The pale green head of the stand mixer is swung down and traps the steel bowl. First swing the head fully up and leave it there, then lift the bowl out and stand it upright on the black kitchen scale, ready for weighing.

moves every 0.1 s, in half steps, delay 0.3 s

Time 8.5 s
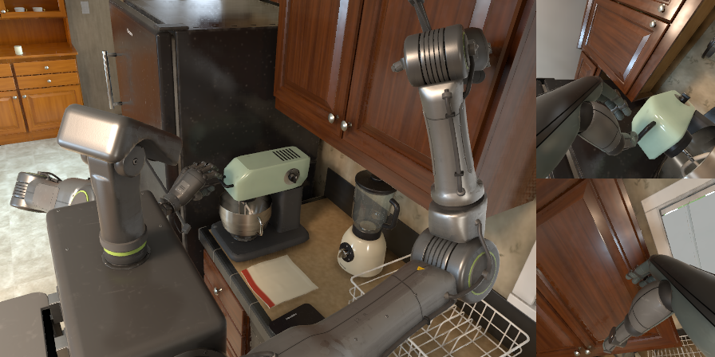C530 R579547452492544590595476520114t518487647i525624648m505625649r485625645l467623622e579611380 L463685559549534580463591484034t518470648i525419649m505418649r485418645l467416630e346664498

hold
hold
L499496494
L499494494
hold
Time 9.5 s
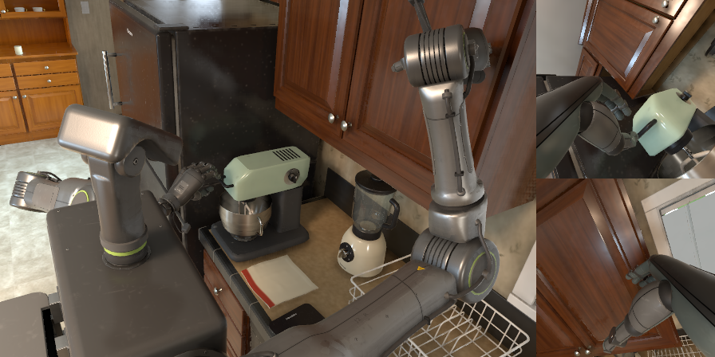C530 R579547452492544590595476520114t518487647i525624648m505625649r485625645l467623622e579611380 L462685560547536580464591480034t518470648i525419649m505418649r485418645l467416630e346664498

L531526538t500496500m500504500
L529522542i500502500m500501500
L527518538t500490497i500506498m500502499
L519514531t499499500i501500500m500501500
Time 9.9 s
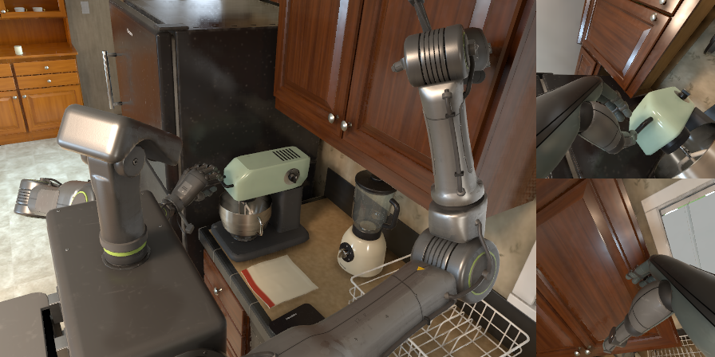C530 R579547452492544590595476520114t518487647i525624648m505625649r485625645l467623622e579611380 L464687562547536581464591481027t518467648i525423649m505422649r485422645l467420630e348669498

L516510524t500497500i500502500m500501500
L509506515t500505502i500497501m500500501
Lt500502501
hold
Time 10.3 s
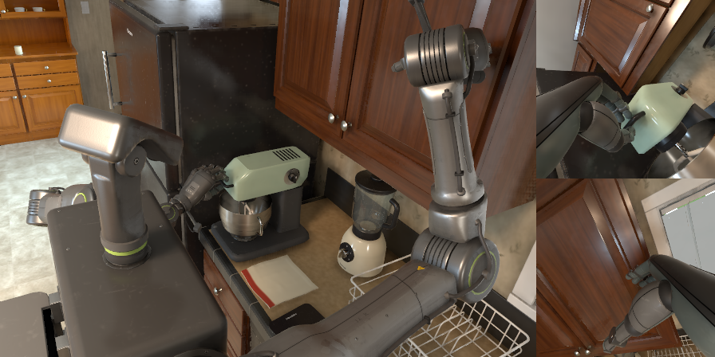C530 R579547452492544590595476520114t518487647i525624648m505625649r485625645l467623622e579611380 L469691570547536581464591481018t518461647i525426649m505424649r485423645l467420630e353677498

Lt500499500i500500501m500502500r500502500l500502500
Lt500495500i500503501m500505500r500505500l500506500
Lm500505500
Lt500495500i500505500m500505500r500505500l500506500
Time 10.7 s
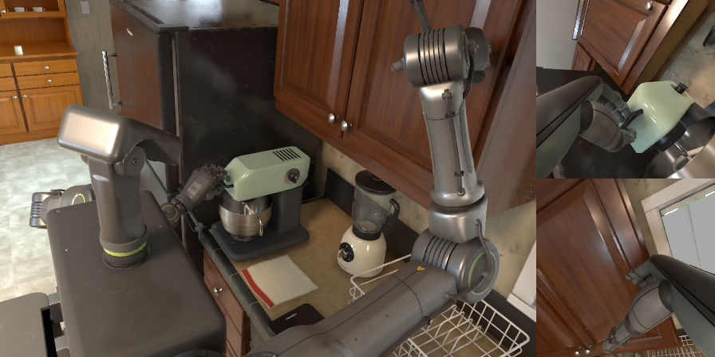C530 R579546452492544590595476520114t518487647i525624648m505625649r485625645l467623622e579611380 L470692571547536580464591481021t518464648i525427649m505424649r485423645l467420630e354679498

Lt500495500i500506500m500506500r500505500l500506500
Lt500496500i500506500m500506500r500505500l500506500
Lt500496500i500506500m500506500r500505500l500506500
Lt500499499i500502499m500501499r500505500l500506500
